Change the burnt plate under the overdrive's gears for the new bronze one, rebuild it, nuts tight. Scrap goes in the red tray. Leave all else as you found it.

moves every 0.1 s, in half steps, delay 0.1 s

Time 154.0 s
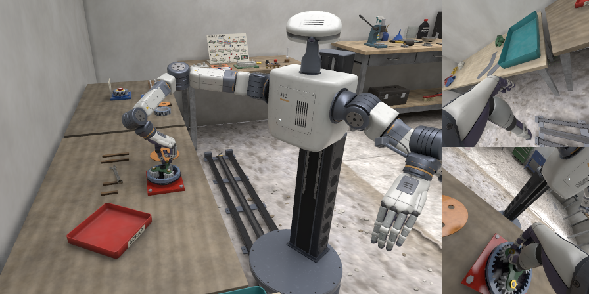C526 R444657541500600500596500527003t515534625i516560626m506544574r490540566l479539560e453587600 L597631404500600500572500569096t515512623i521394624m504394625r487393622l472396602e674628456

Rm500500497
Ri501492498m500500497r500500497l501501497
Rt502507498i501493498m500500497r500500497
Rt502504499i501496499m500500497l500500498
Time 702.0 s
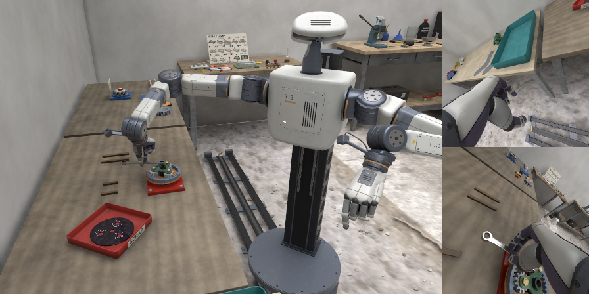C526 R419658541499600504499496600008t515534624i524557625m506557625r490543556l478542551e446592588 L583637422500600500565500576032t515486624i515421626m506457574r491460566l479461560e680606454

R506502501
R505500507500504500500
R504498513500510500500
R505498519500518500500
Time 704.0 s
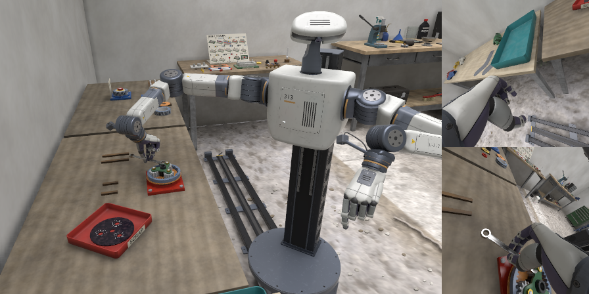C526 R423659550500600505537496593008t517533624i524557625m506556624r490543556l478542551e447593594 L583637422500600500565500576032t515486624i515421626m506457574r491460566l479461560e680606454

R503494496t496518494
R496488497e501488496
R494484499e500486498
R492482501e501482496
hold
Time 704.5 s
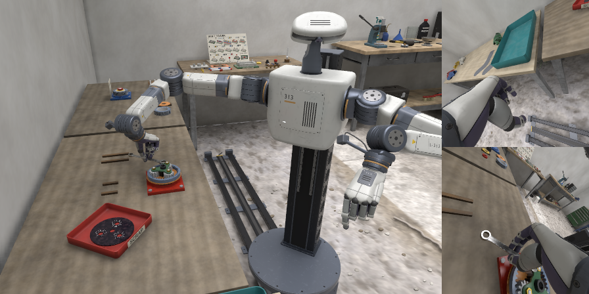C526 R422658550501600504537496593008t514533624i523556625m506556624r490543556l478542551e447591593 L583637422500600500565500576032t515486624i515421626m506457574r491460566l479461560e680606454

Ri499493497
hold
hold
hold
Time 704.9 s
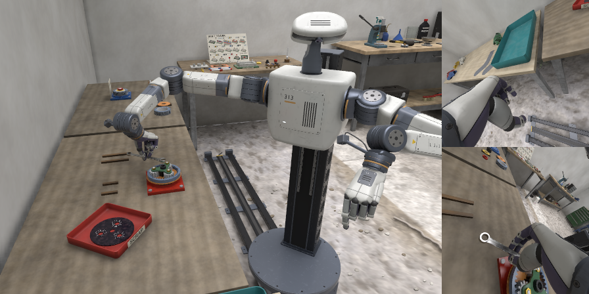C526 R421656550501600505537495593008t513532624i523555625m506556624r490543556l478542551e447590593 L583637422500600500565500576032t515486624i515421626m506457574r491460566l479461560e680606454

hold
R497496491498492500500
R495496481498480500500
R490496462498462498500
R486500453499452496500t501520494m500490495
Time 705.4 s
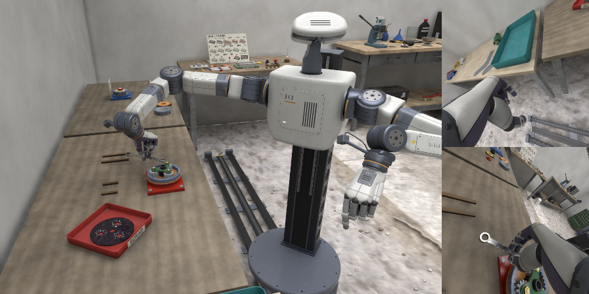C526 R420656549501600504532496595008t513532624i523555624m506556624r490543556l478542551e447589592 L583637422500600500565500576032t515486624i515421626m506457574r491460566l479461560e680606454

R488508461501462496500
R493514481500478498500
R499512496
R500506500
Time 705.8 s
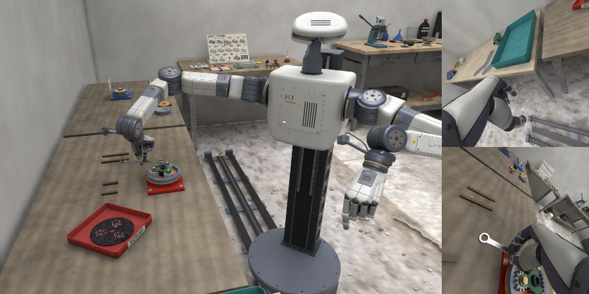C526 R419657541502600504507496600008t513533625i523555624m507557624r490543556l478542551e446589586 L583637422500600500565500576032t515486624i515421626m506457574r491460566l479461560e680606454

hold
hold
R500498500t502520493i499494498
hold
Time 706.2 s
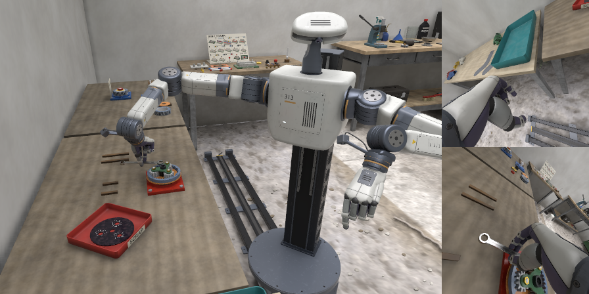C526 R418658541502600504506496600008t513533625i523555624m507557624r490543556l478542551e446589586 L583637422500600500565500576032t515486624i515421626m506457574r491460566l479461560e680606454

hold
hold
R506500499
R510502500500502500500
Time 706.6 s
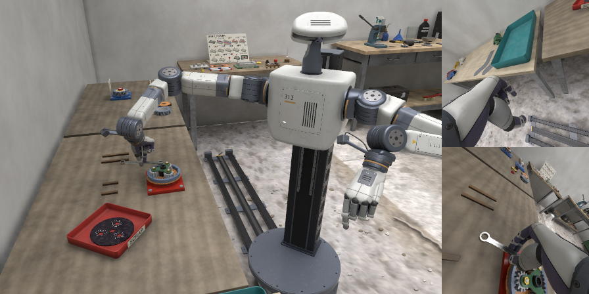C526 R418658541502600504506496600008t514533625i524556625m507557624r490543556l478542551e446589586 L583637422500600500565500576032t515486624i515421626m506457574r491460566l479461560e680606454

R510504500
R508506499
R508506499
R506504501500502500500
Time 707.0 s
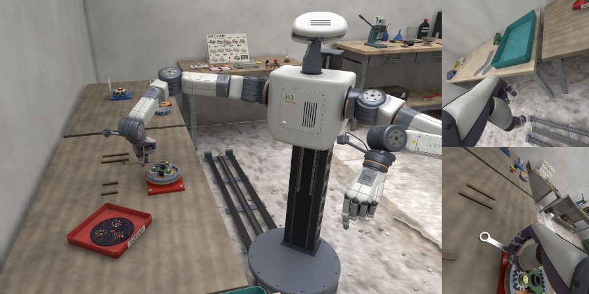C526 R420659541502600504507496600008t514533625i524556625m507557624r490543556l478542551e446589586 L583637422500600500565500576032t515486624i515421626m506457574r491460566l479461560e680606454

R503500507500504500500
R502500513500510498500
R503500519500518498500
R504500523500524500500
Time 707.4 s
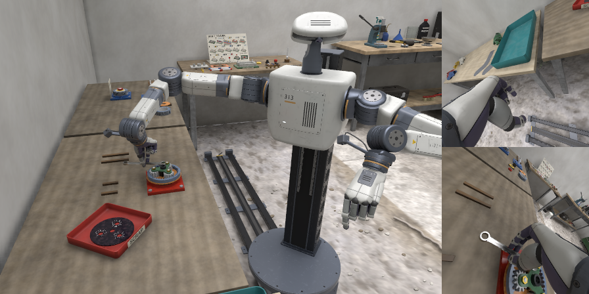C526 R421659542503600504510496599008t515533625i524556625m507556624r490543556l478542551e446589587 L583637422500600500565500576032t515486624i515421626m506457574r491460566l479461560e680606454

R504500525500528500500
R504500523500526500500
R505500519500524500500
R506498515500520500500
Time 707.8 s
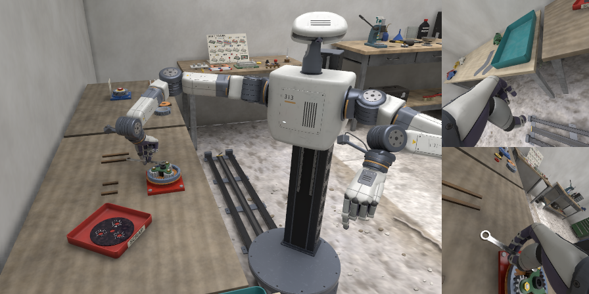C526 R422659547503600503528496596008t515533625i524556625m507556624r490543556l478542551e446590590 L583637422500600500565500576032t515486624i515421626m506457574r491460566l479461560e680606454

R506498513500518500500
R504500511500516500500
R505500507500512500500
R503500505500508500500
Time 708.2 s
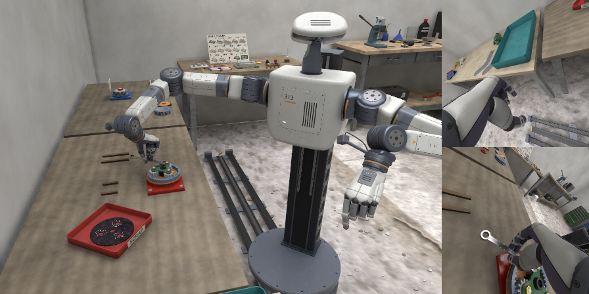C526 R423659550504600503540496592008t515533625i524556625m507556624r490543556l478542551e447591593 L583637422500600500565500576032t515486624i515421626m506457574r491460566l479461560e680606454

R504500503500506500500
R504500501
R505500497t501520493m498489494
R505500497
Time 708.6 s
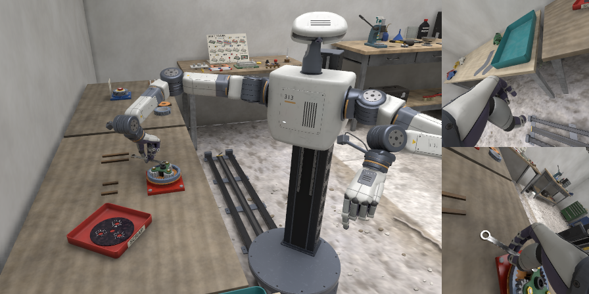C526 R424659550504600503544496590008t515533625i524556625m507556624r490543556l478542551e447591594 L583637422500600500565500576032t515486624i515421626m506457574r491460566l479461560e680606454

hold
R502498498
hold
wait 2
R504500499500494502500
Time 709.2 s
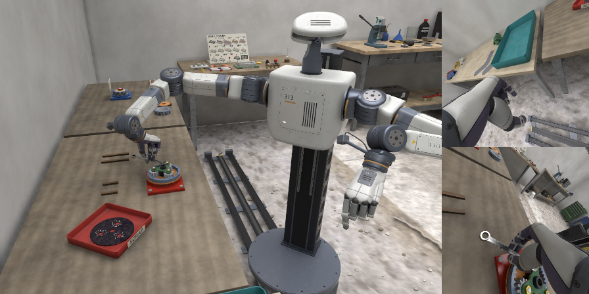C526 R424659550504600503544496590008t515533625i524556625m505556624r490543556l478542551e447591594 L583637422500600500565500576032t515486624i515421626m506457574r491460566l479461560e680606454

R509500497501488504500
R511500498
R508500499
R504500499500498500500
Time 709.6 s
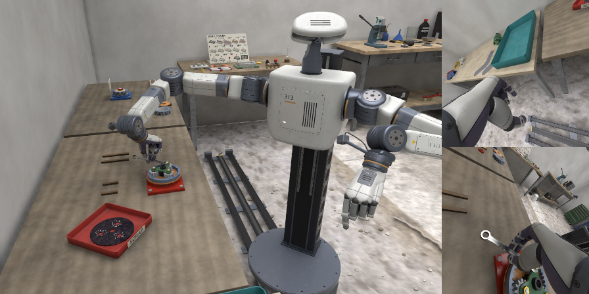C526 R425659549502600503539496592008t515533625i524556625m505556624r490543556l478542551e447591594 L583637422500600500565500576032t515486624i515421626m506457574r491460566l479461560e680606454

R504500501500502500500
R509498510500518500500
R514498523500536500500
R521500532498554500500e508504536
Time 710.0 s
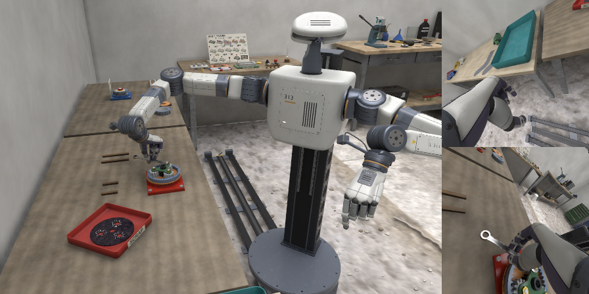C526 R426659550501600503542496590008t516533625i524556625m505556624r490543556l478542551e447592595 L583637422500600500565500576032t515486624i515421626m506457574r491460566l479461560e680606454

R528500535498564500500e512506549
R537498535498572500500t499519493m500490495e518508560
R543498532500576500500
R548498527500576502500
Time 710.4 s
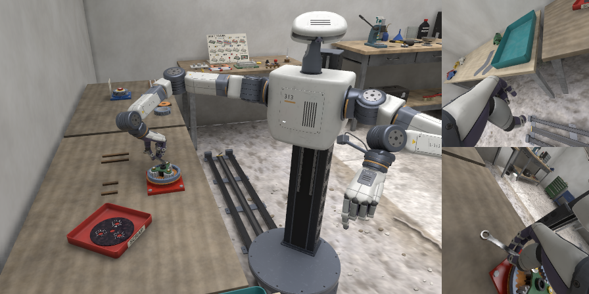C526 R431660556502600502575497566008t516533625i524556625m505556624r490543556l478542551e450593604 L583637422500600500565500576032t515486624i515421626m506457574r491460566l479461560e680606454

R554500519498576502500
R555500513498574502500
R554498507498568502500t499521493i499495498m500492496
R547498500500558502500
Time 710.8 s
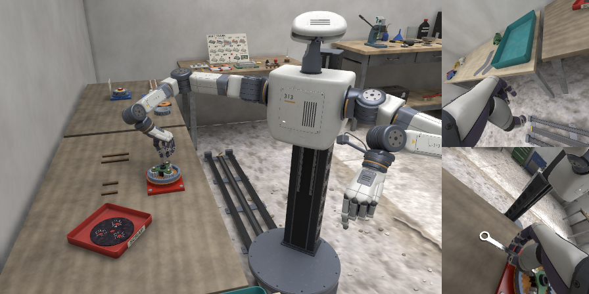C526 R440660561501600500598499519009t515531625i523554625m506554623r490543556l478542551e456596619 L583637422500600500565500576032t515486624i515421626m506457574r491460566l479461560e680606454

R541498497500546502500e533520546
R527498497500528500500e520514528
R517498497i499498499m499495497e510510512
hold
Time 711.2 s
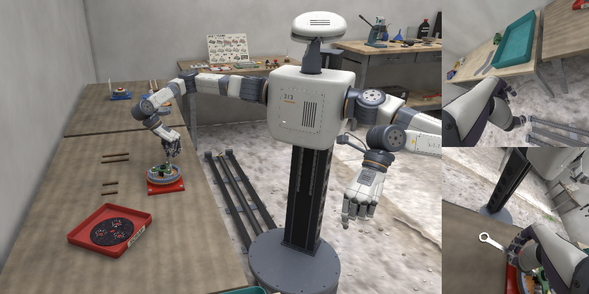C526 R447660561499600500599501487009t515529625i523553624m506553623r490543556l478542551e462600628 L583637422500600500565500576032t515486624i515421626m506457574r491460566l479461560e680606454

hold
hold
hold
R517500495501502506500
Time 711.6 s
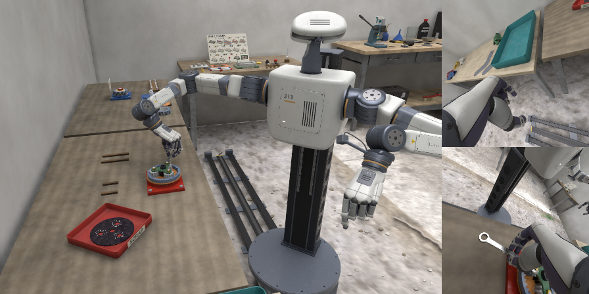C526 R447660561500600500599500485009t515529625i523553624m505553623r490543556l478542551e462600629 L583637422500600500565500576032t515486624i515421626m506457574r491460566l479461560e680606454

R526500492502508513500t499524492
R532500491502516513500i500498500
R530498489501520506500
R522498492500514502500
